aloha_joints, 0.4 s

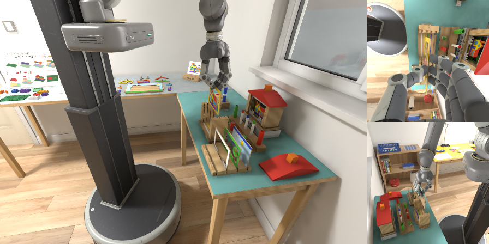R joints -26 31 -7 135 26 10 -37, 432 140 258, 10 5 -99, 89 44 11, 0, tips 0 -11 175, 30 10 178, 0 10 178, -30 10 178. Torso joints 947. Base. Camera 515 -580 500, -26 82 -52, 95 30 0
[-0.460, 0.543, -0.118, 2.356, 0.461, 0.176, -0.642, 0.00, 0.000, -0.011, 0.175, 0.030, 0.010, 0.178, 0.000, 0.010, 0.178, -0.030, 0.010, 0.178, 0.947, 0.000, 0.000, 0.000]

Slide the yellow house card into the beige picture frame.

[-0.498, 0.582, -0.099, 2.339, 0.488, 0.146, -0.600, 0.00, 0.000, 0.011, 0.164, 0.030, -0.001, 0.173, 0.000, -0.001, 0.173, -0.030, -0.001, 0.173, 0.947, 0.000, 0.000, 0.000]
